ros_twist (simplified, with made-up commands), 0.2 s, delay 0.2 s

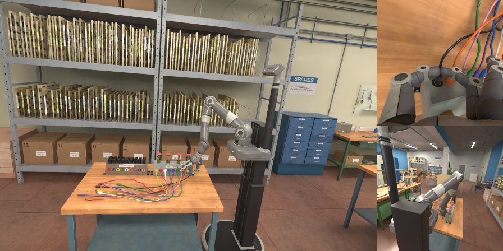R 466 -93 57, 37 3 -93, 92 13 37, 0, tips 0 -12 159, 30 111 168, 0 9 162, -30 110 168. Base. Camera 834 1586 925, -18 -95 -24, -98 17 8

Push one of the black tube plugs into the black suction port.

twist: {linear: {x: 0.004, y: 0.051, z: 0.000}, angular: {x: 0.00, y: 0.00, z: 0.00}}
gripper: {position: 0.000}
thumb: {thumb_x: 0.000, thumb_y: 0.005, thumb_z: -0.005}
index: {index_x: 0.000, index_y: -0.015, index_z: 0.011}
middle: {middle_x: 0.000, middle_y: -0.006, middle_z: -0.005}
ring: {ring_x: 0.000, ring_y: 0.004, ring_z: -0.007}
cmd_vel: {linear: {x: 0.000, y: 0.000}, angular: {z: -0.01}}
